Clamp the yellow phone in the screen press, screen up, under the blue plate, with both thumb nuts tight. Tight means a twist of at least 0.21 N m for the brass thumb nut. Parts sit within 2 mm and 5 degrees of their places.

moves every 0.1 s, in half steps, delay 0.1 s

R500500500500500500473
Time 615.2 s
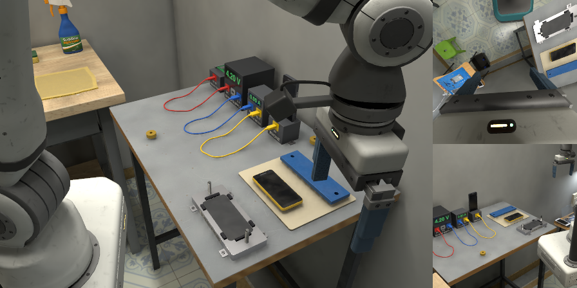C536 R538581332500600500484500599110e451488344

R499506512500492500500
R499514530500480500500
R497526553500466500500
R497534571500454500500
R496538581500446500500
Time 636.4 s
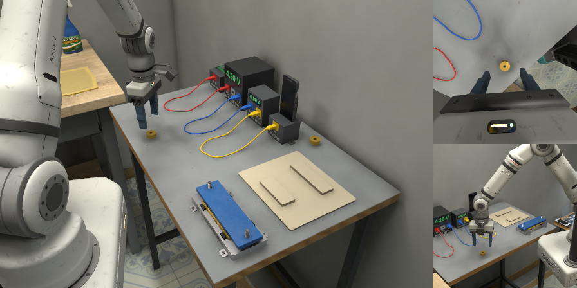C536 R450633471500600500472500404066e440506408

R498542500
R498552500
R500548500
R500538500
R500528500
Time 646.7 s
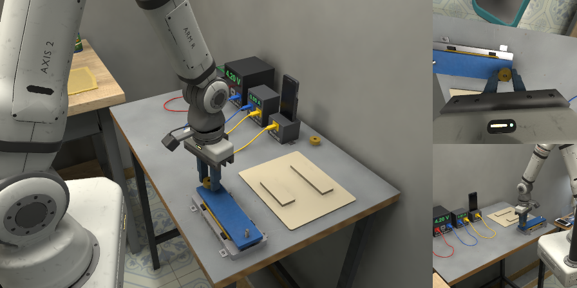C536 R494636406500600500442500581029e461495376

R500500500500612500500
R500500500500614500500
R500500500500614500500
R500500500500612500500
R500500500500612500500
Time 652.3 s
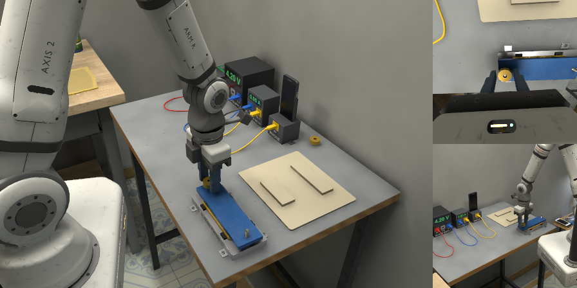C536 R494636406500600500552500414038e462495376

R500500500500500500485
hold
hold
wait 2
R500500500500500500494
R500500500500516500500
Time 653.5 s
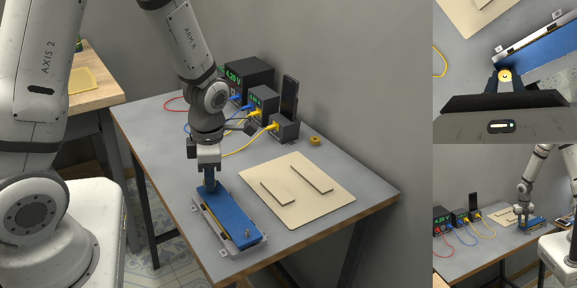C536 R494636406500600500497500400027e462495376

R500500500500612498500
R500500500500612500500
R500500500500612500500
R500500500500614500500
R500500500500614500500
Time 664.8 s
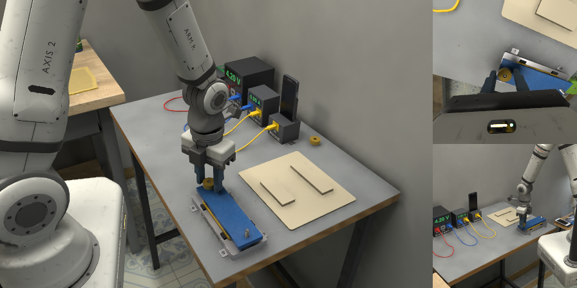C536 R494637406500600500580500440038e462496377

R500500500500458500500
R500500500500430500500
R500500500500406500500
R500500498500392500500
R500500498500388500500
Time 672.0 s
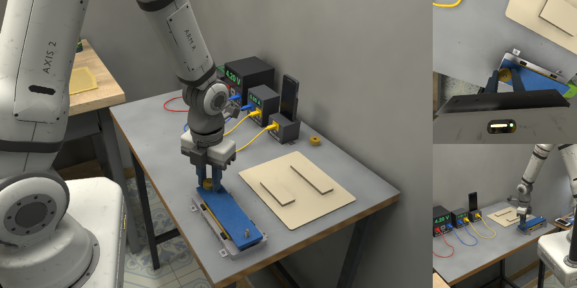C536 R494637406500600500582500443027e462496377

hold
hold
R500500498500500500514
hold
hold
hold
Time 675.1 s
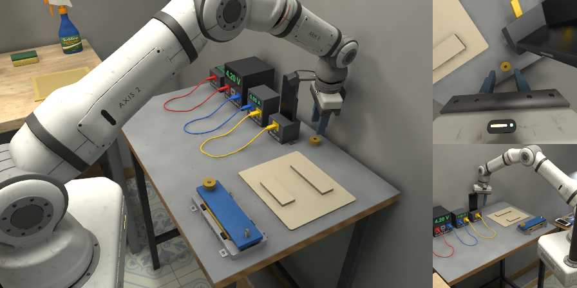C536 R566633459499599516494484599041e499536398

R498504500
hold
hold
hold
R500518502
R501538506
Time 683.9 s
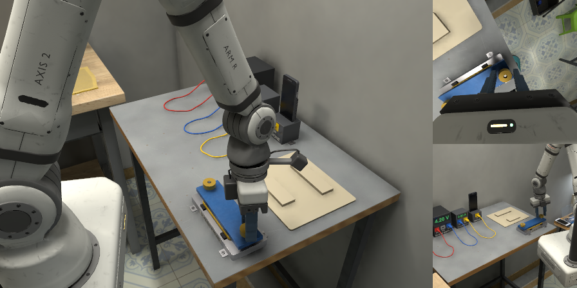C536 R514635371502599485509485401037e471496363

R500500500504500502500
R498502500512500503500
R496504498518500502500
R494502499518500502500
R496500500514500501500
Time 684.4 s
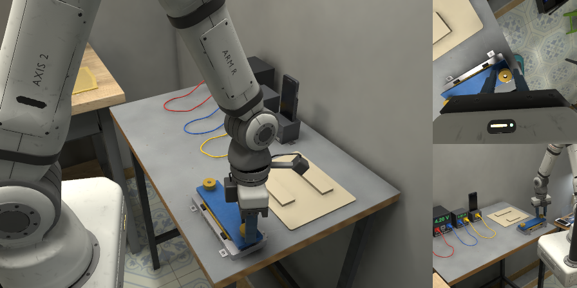C536 R514636371500600494509494401037e471495360

R498500502508500501500
hold
R500500500502500500500
hold
hold
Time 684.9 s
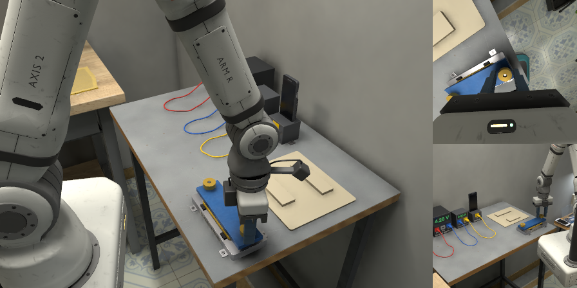C536 R514636371500600500509500400037e471495358

hold
R500500500500500500486
hold
hold
hold
hold
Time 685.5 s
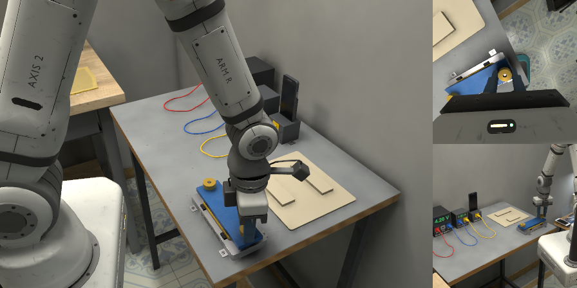C536 R513636371500600500509500400029e471495358

hold
R500500500500512500492
R500500500500536500500
R500500500500564500500
R500500500500590500500
R500500500500606500500
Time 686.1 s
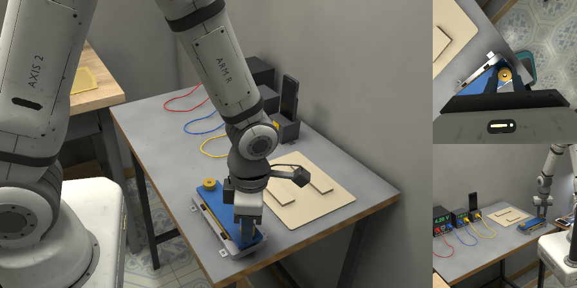C536 R513636371500600500475500403028e471495358

R500500500500612500500
R500500500500612500500
R500500500500612500500
R500500500500614500500
R500500498500614500500
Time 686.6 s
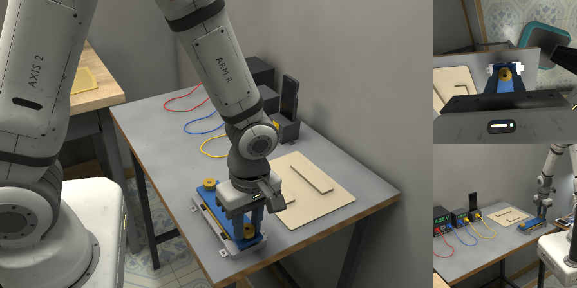C536 R514636371500600500404500471028e471495359

R500500498500612500500
R500500498500612500500
R498500498500614500500
R498500498500614500500
R498500500500612500500
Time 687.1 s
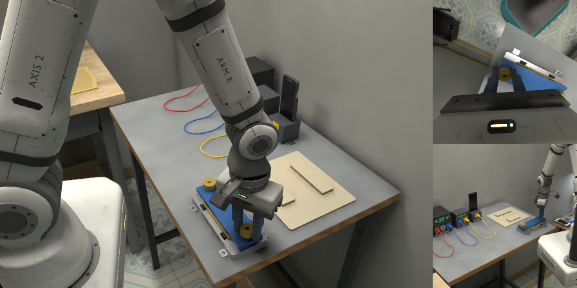C536 R514636371500600500420500560028e471495359

R498500500500612500500
R498500500500614500500
R498500500500614500500
R498500500500612500500
R498500500500612500500
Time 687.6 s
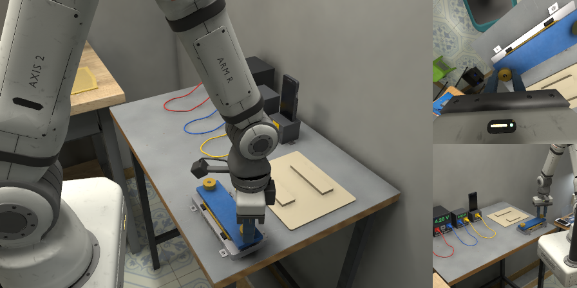C536 R514636371500600500522500598028e471495359

R498500500502612500500
R498500500502614500500
R498500500500614500500
R498500500500612500500
R498500500500612500500
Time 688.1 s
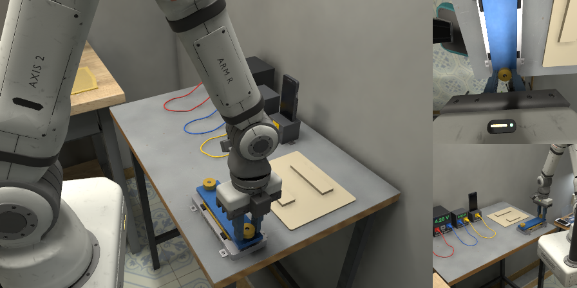C536 R514636371500600500595500531028e471495359

R498500500500614500500
R498500500500614500500
R500500500500612500500
R500500500500606500500
R500500500500590500500
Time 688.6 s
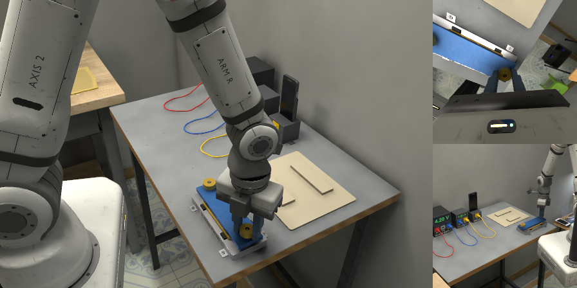C536 R514636371500600500581500442028e471495358

R500500500500564500500
R500500500500532500500
hold
hold
R500500500500500500510
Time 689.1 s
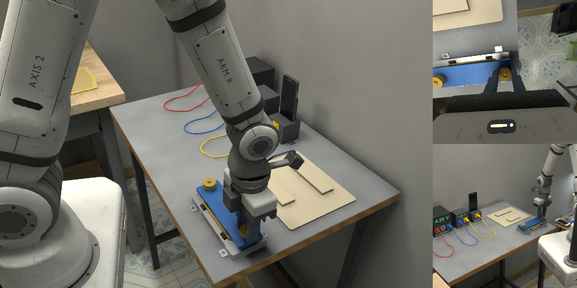C536 R514636371500600500544500410028e471495358

hold
hold
hold
R500500500500498500500
R500500500500478500500
R500500500500450500500
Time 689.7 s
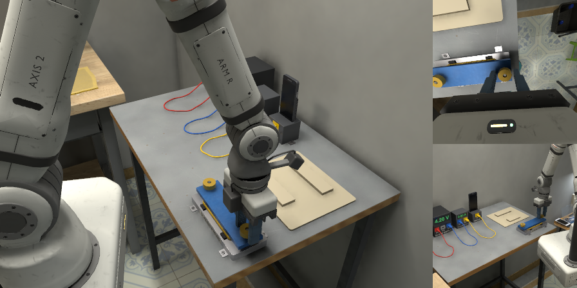C536 R514636371500600500546500411038e471495359

R500500500500422500500
R500500500500400500500
R500500500500390500500
R500500500500388500500
R500500500500388500500
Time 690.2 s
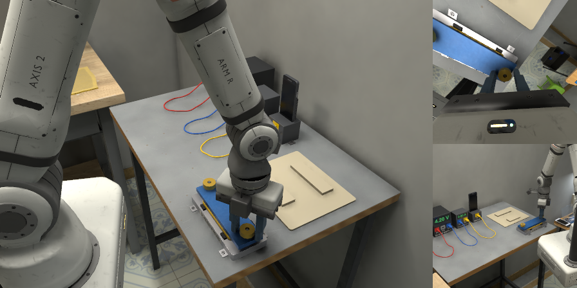C536 R514636371500600500593500464038e471495359

R498500500500388500500
R498500500500388500500
R500498500500388500500
R500498500500388500500
R500500500500388500500
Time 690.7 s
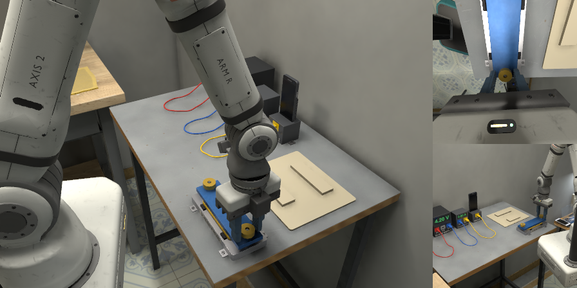C536 R513636371500600500572500569038e471495359

R500500500500388500500
R500500500500386500500
R500500500500386500500
R500500500500388500500
R500500500500388500500
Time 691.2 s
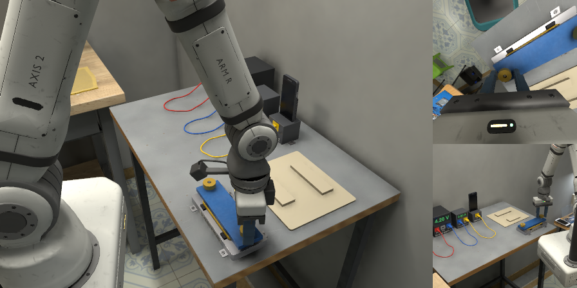C536 R513636371500600500476500597038e471495359

R500500498500388500500
R500500498500388500500
R500500500498388500500
R500498500498388500500
R500498500500388500500
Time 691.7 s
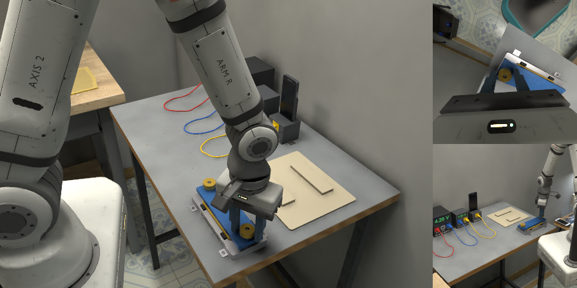C536 R514636371500600500404500529038e471495359

R500500500500388500500
R500500500500388500500
R500500500500388500500
R500500500500388500500
R500500500500388500500
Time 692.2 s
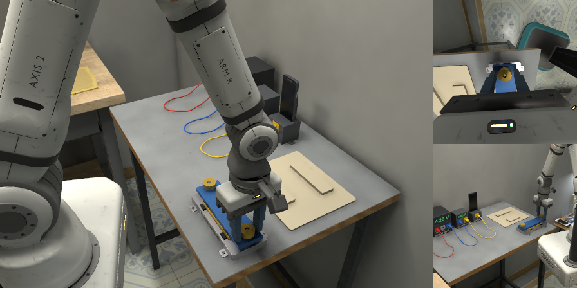C536 R514636371500600500426500433038e471495359

R500500500500388500500
R500500500500402500500
R498500500500422500500
R500498500500452500500
R500498500
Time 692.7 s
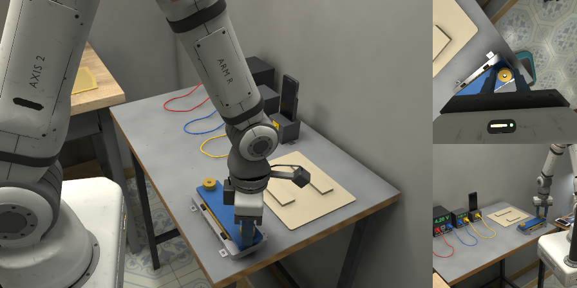C536 R513636371500600500498500400038e471495359

R500500500500496500500
hold
hold
R500500500500502500485
hold
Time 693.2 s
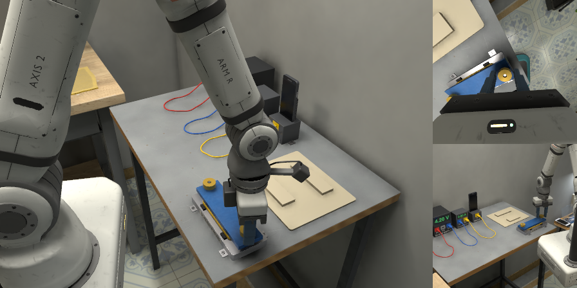C536 R513636371500600500507500400038e471495359

hold
hold
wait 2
R500498500500502500492
R500498500500522500500
R500498500500550500500
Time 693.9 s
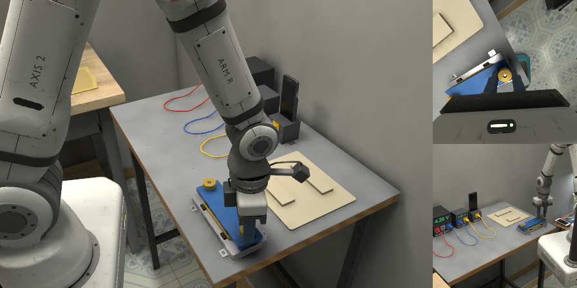C536 R514636371500600500506500400028e471495359

R500498500500578500500
R500498500500598500500
R500498500500610500500
R500498500500612500500
R500498500500612500500
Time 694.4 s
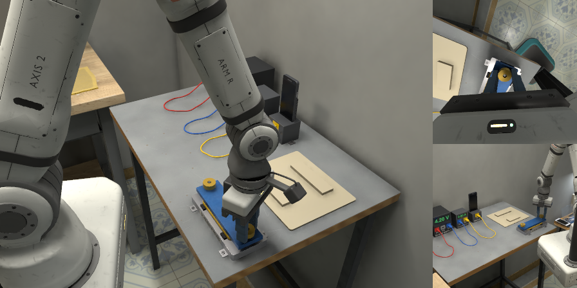C536 R514636371500600500430500429028e471495359

R500498498500612500500
R500498498500614500500
R500498498500614500500
R498500498500612500500
R498500498500612500500
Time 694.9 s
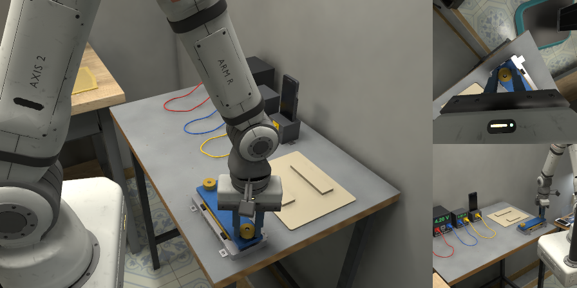C536 R514636371500600500403500524028e471495359

R498498498500612500500
R498498498500612500500
R498498498500612500500
R498498498500612500500
R498498500500612500500
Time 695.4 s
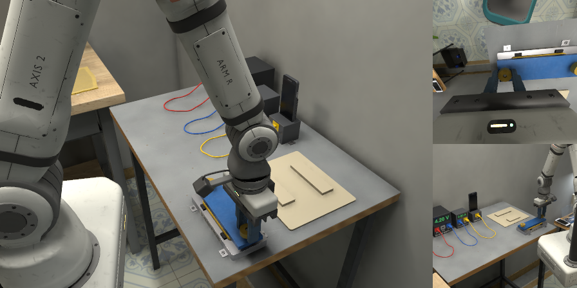C536 R514637371501600500471500596028e471495359

R498498500500614502500
R498500500500614502500
R498500500500612500500
R498500500500612500500
R498500500500612500500
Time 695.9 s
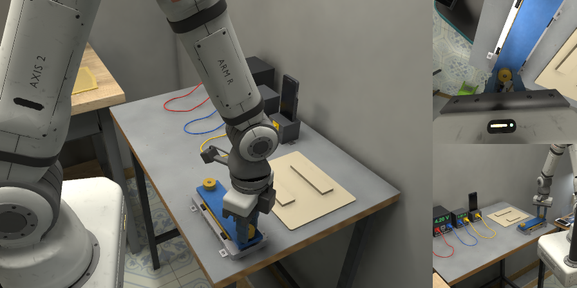C536 R514637371500600500560500580028e471495359

R498500500500612500500
R498500500500612500500
R498500500500614500500
R498498500500614500500
R498498500500612500500
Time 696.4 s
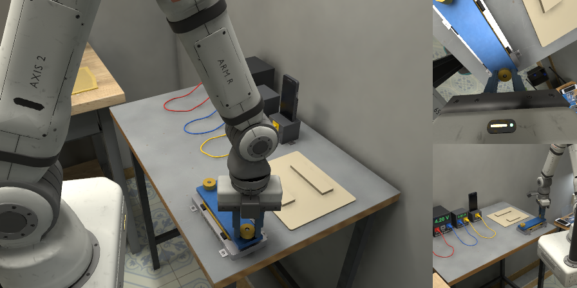C536 R514637371500600500598500479028e471495359

R498498500500610500500
R498498500500598500500
R498500500500580500500
R500498500500548500500
R500498500500518500500
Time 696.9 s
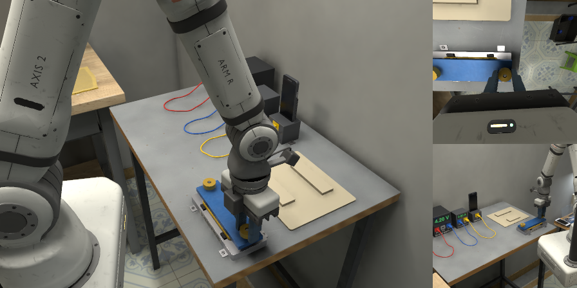C536 R514637371500600500551500414028e471495359

hold
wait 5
R500496500500500500510
hold
hold
R498498500
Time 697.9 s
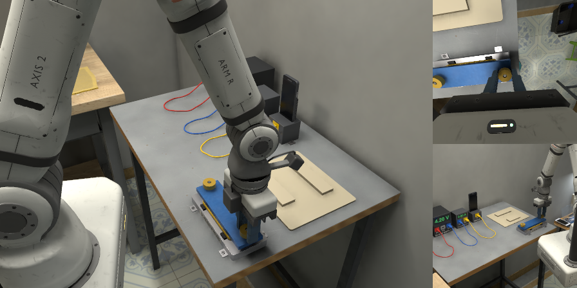C536 R514636371500600500544500410033e471495359

R498500500500490500500
R500500500500464500500
R500500500500436500500
R500500500500410500500
R500500500500394500500
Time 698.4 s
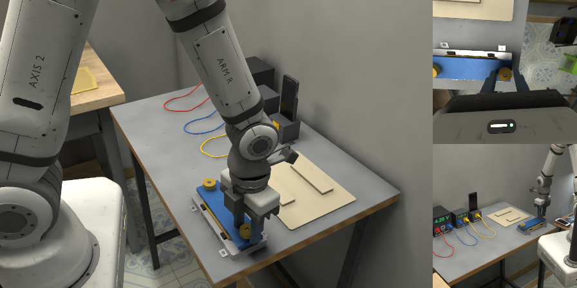C536 R514636371500600500571500430038e471495359

R500500498500388500500
R500500498500388500500
R500500500500388500500
R500500500500388500500
R500500500500388500500
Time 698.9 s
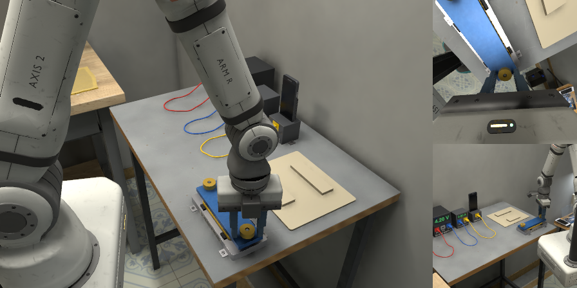C536 R514636371500600500597500525038e471495359

R500500500500388500500
R498500500500388500500
R498498500500388502500
R500498500500388500500
R502500500500388500500
